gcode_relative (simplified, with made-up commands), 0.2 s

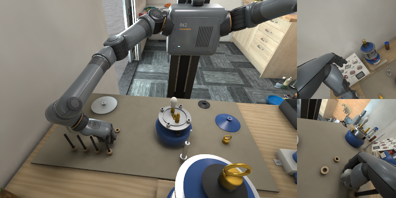R 620 -392 30, 0 0 -100, -14 99 0, 10, tips 17 33 123, 25 61 125, 6 58 125, -13 41 58. L 611 120 500, -1 0 -100, -100 0 1, 96, tips 17 13 122, 29 -106 123, 6 -107 125, -18 -107 121. Base. Camera 952 -176 562, -75 -7 -66, -8 100 -2

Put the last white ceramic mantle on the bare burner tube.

T1 G91 G1 X-1.4 Y10.2 Z20.3 A0.0 B0.0 C-0.7 S0.0
T1 M100 (ring) -0.1 1.3 -1.1
